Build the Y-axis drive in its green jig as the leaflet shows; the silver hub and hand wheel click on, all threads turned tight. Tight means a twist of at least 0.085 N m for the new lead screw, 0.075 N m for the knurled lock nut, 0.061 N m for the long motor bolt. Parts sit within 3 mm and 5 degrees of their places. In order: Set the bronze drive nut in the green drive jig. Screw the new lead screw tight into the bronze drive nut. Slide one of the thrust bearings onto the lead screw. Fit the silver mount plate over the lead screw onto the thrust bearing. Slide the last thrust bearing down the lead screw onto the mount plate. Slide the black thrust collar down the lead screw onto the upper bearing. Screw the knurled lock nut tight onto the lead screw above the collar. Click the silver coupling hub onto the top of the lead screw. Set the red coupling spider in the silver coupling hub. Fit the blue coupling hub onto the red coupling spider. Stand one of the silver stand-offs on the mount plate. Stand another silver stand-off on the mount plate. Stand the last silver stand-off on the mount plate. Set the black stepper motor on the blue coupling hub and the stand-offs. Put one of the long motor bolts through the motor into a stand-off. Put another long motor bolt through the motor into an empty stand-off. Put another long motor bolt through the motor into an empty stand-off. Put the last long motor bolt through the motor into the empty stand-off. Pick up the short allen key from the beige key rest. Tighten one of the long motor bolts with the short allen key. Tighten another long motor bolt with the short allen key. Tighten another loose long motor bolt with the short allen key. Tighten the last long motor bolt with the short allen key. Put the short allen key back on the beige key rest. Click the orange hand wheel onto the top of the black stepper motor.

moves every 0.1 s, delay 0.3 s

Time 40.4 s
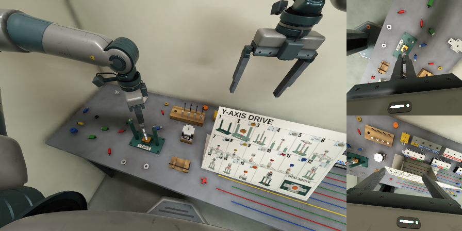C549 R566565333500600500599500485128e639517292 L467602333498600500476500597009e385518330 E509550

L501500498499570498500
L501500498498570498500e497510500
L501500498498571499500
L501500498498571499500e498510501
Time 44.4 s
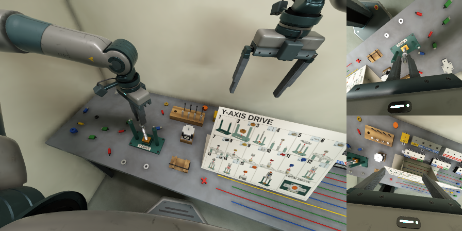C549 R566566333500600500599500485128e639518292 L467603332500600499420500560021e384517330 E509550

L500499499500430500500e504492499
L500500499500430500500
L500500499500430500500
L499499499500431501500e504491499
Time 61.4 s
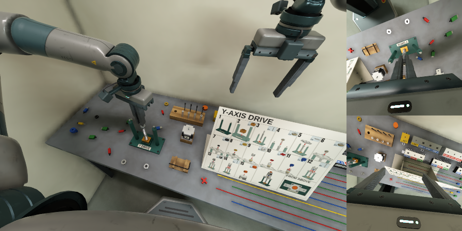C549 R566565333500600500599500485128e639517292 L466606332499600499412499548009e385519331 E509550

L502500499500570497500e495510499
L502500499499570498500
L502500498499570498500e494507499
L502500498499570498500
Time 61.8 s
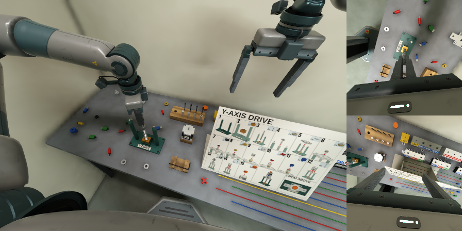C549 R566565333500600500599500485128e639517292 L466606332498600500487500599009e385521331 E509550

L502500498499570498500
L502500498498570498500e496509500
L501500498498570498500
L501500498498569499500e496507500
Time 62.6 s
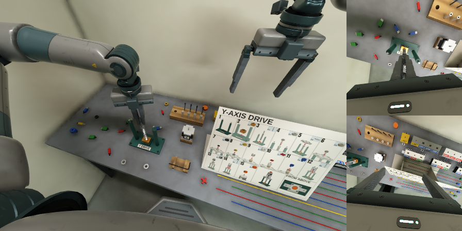C550 R566565332500600500599500485128e639517292 L467606333499600501600501503009e383525331 E509550

L500500498499570500500e500506501
L500500498499566500500
L500500498499547500500
L500500498499524500512
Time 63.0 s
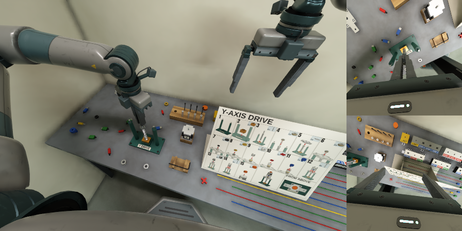C549 R566565332500600500599500485128e639517292 L467606332500600501570501428009e383528332 E509550

hold
L500499499500502500500
hold
L500499499500496500500
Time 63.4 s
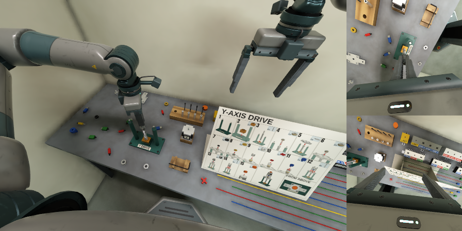C549 R566565333500600500599500485128e638517292 L467606332500600500516500401009e383529332 E509550

L500499499500476500500
L500499499500453500500e501496500
L500499499500436500500
L500499499500430500500e500492499
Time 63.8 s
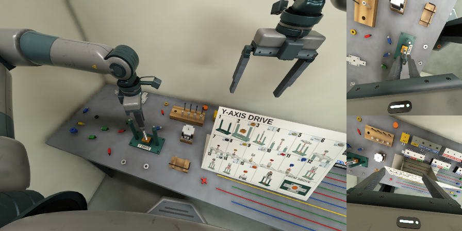C549 R566565333500600500599500485128e638517292 L467606332500600500515500401021e383529332 E509550

L500500499500428500500
L500499499500428500500
L500499499500428500500e502497500
L500499499500428500500
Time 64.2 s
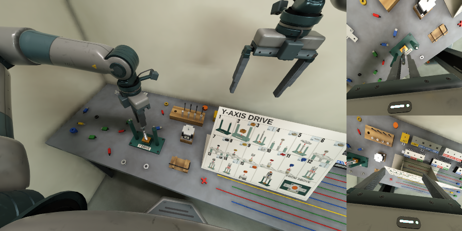C549 R566566333500600500599500485128e638517292 L467607332500600500572500431021e383528332 E509550

L500499499500428500500e503495500
L500499499500428500500
L500499499500428500500e501493499
L500500499500428500500
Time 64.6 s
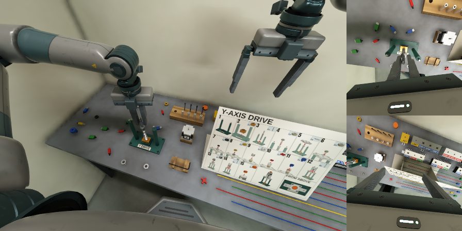C549 R566566333500600500599500485128e638517292 L467606332500600500600500509021e383526331 E509550

L500499499500428500500
L500499499500428500500e503495500
L499499499500428500500
L499499498500428500500e503493499
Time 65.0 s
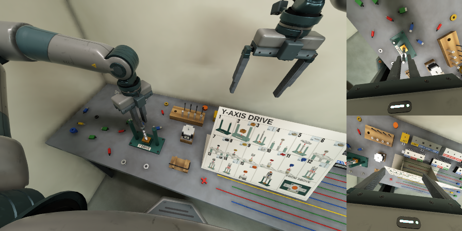C549 R566566333500600500599500485128e638518292 L467607332500600500566500575021e383524331 E509550

L500499498500428500500
L500499499500432501500e503493500
L500500499500452501500
L500500499500474500479
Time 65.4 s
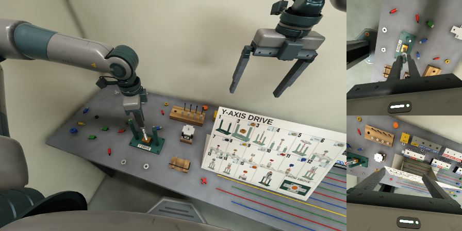C549 R566566333500600500599500485128e638518292 L467607332500600500476500597021e383522331 E509550

L500499499501491500500
hold
hold
hold
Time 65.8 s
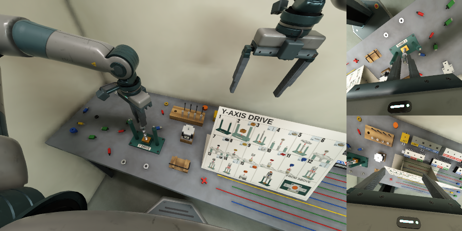C549 R566565333500600500599500485128e638517292 L467606332500600499425500566021e384520331 E509550

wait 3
L501498498
hold
hold
L501498499499523499500
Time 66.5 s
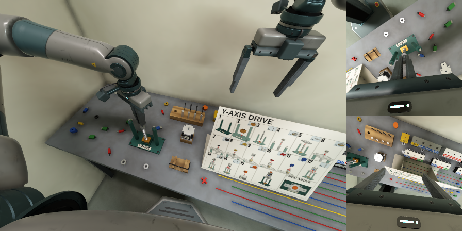C550 R566565332500600500599500485128e638517292 L467606332499600500422499563009e384520331 E509550

L501498499499547499500e497504500
L501498499499564499500
L501498498499569499500
L501498498499570499500e498509501
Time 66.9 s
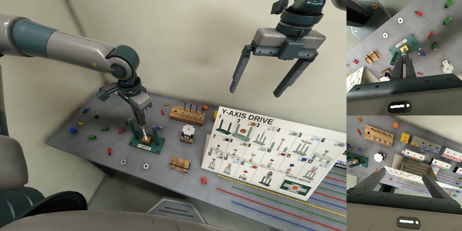C550 R566565332500600500599500485128e638517292 L467606332499600500431499573009e385520331 E509550

L501498498499570499500
L501498499499570499500e497506500
L501498499499570499500
L501498499499570499500e497505500
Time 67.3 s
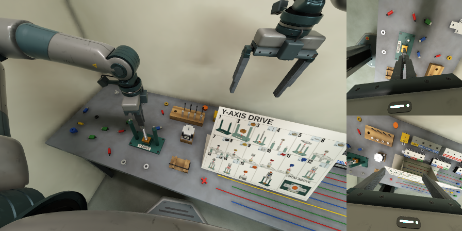C550 R566565332500600500599500485128e639517292 L467607332499600500506500600009e384522331 E509550

L501498498500570499500
L501498498499570499500e496504500
L501498499499571499500
L500498500500571499500
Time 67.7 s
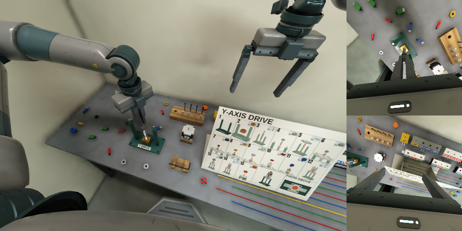C550 R566565332500600500599500485128e639517292 L467607332499600500571501570009e384524332 E509550

L501499500500569499500e499506501
L501499499500556498500
L501499499500541498500
L501499498500524498500
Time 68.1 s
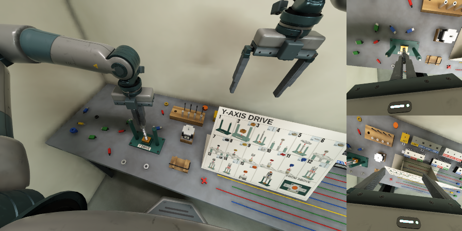C549 R566565332500600500599500485128e639517292 L467607332499600499600501494009e384526332 E509550

hold
hold
hold
L501498498500500499500
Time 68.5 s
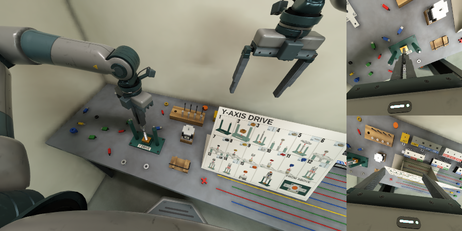C550 R566566332500600500599500485128e639518292 L467607332499600500581501442009e383528332 E509550

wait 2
L501498499499523499500
L501498499499545499500e499504500
L501498498499550499500
L501498498500540499500
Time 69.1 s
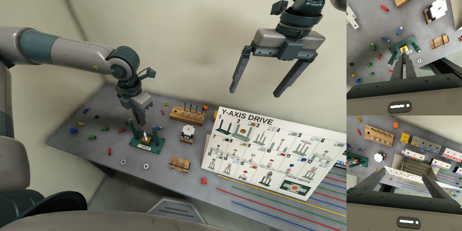C550 R566566332500600500599500485128e639517292 L467607332499600500580501441009e383528332 E509550

L501498498500524499500
L501498498499512499500
hold
hold
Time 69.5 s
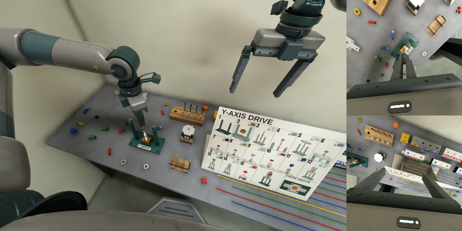C550 R566566332500600500599500485128e639517292 L467607332499600500547501412009e383529332 E509550

hold
R493499496500500500460 L500499498499500499512
R483499493500500500460 L500497498
R465499487500500500460 L500491498
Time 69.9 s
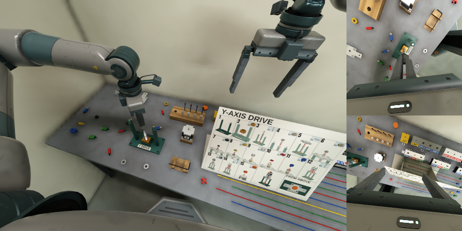C550 R566566332500600500599500485128e639518292 L467607332499600501534501406009e383529332 E509550

R449499483500500500460 L499482499e501489497
R436500478500500500460 L497468500e498479493
R430501476500500500460 L494459499500499500500
R429507475500500500460e448485535 L483464499500494500500
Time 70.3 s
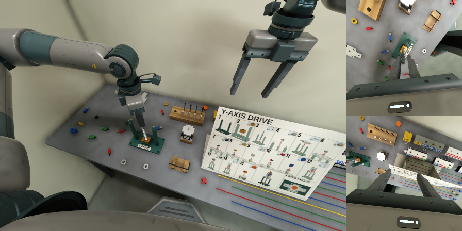C549 R559566330500600500599500485088e635516295 L467605332500600500534500406021e382529332 E509550

R431516475500500501487e446491534 L470477498500487500539
R435528477e446499533 L451491498500478500500
R439539478 L437500498500471500500
R444548481 L427505498500467501500
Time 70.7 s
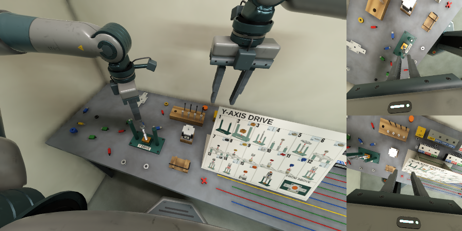C549 R538566324501600500599499485046e620510306 L465594332500600500536500407021e380522328 E509550

R449553481 L425507498500467501500
R452556482 L428507497500468501500
R454556482e447529525 L435506498500471501500e460522441
R454556483 L449504498500477501500
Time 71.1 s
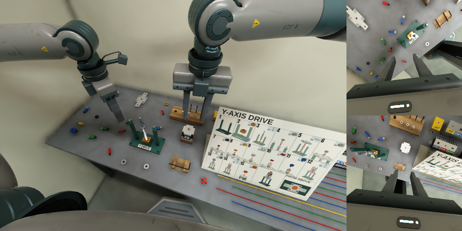C549 R515581316501600500599499484042e601511318 L442593332501600500566500425060e363526313 E509550

R453556483 L465502498500484501500
R453557483 L482500499500491501500
R453557483
R453557483
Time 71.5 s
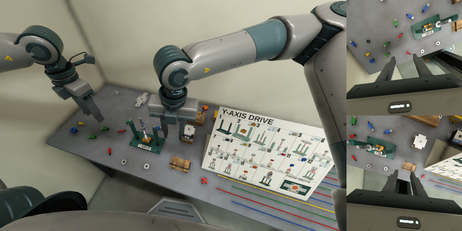C549 R498601310500600500599500485042e583521327 L421596332501600500587499450060e347534293 E509550

R454556483 L501499499
R458555484
R464553487e456537498 Le500501501
R476543491
